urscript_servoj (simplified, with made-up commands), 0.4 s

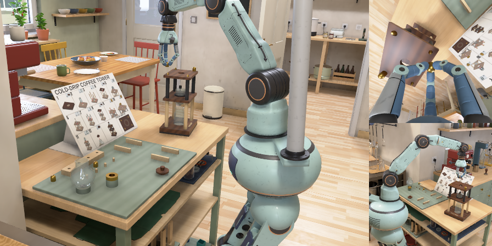R joints 51 32 68 4 77 -38, 376 -446 343, -1 0 -100, 97 -23 -1, 11, tips 0 -12 145, 12 7 146, -12 8 146. Torso joints 309. Base. Camera 262 1290 657, 1 -94 -33, -100 -3 4
servoj([0.8825, 0.5621, 1.1917, 0.0677, 1.3392, -0.6652])
rq_move(235)
set_thumb([0.000, -0.012, 0.145])
set_index([0.012, 0.007, 0.146])
set_middle([-0.012, 0.008, 0.146])
set_torso([0.309])
set_base([0.000, 0.000, 0.0000])

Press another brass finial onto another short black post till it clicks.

servoj([1.0047, 0.7769, 0.8157, 0.0708, 1.5058, -0.6214])
rq_move(234)
set_thumb([0.000, 0.008, 0.133])
set_index([-0.016, -0.008, 0.125])
set_middle([0.015, -0.008, 0.126])
set_base([0.000, 0.000, -0.0001])
